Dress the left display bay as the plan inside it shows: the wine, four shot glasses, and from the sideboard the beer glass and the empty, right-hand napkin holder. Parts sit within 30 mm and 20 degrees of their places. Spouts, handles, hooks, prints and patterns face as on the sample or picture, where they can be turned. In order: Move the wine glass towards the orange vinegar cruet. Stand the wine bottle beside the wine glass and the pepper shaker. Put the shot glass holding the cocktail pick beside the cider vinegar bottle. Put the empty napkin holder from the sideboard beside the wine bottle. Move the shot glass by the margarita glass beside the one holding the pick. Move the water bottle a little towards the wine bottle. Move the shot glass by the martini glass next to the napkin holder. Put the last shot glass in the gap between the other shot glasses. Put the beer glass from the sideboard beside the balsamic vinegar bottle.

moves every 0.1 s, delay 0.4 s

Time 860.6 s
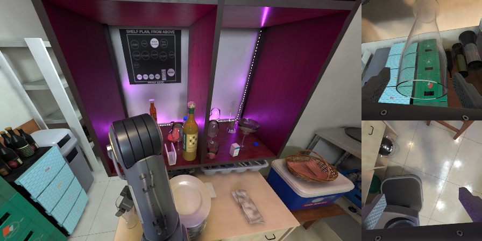C530 R612587222515598509553500415110e548546165 L431665339445583510482500402093e476543311 E558530

L499506499501500502500
L500505499501501502500
L500503499
hold
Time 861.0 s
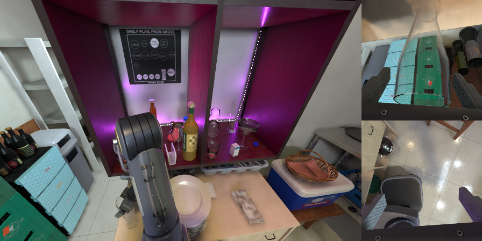C530 R612587222515598509553500415110e548546165 L429668339442581510482500402093e475546317 E558530

hold
L500500500500500500470
hold
hold
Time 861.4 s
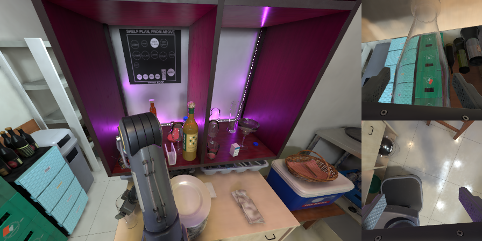C530 R612587222515598509553500415110e548546165 L429670339440580511481500402093e475547320 E558530

hold
hold
hold
hold
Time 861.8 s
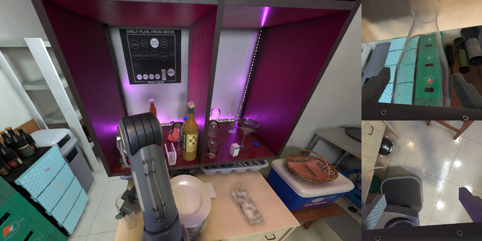C530 R612587222515598509553500415110e548546165 L429670339440580511481500402075e475547320 E558530

hold
L500492500
L500484499
L500480499
L501478499
L501474500501501501500
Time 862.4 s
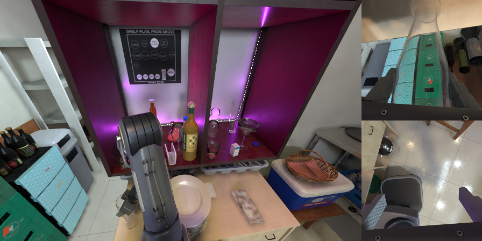C530 R612587222515598509553500415110e548546165 L429669339441580511481500402073e475546318 E558530

L502471500
L503469500500502500500
L504467500500502500500
L505462500500502501500e508498448
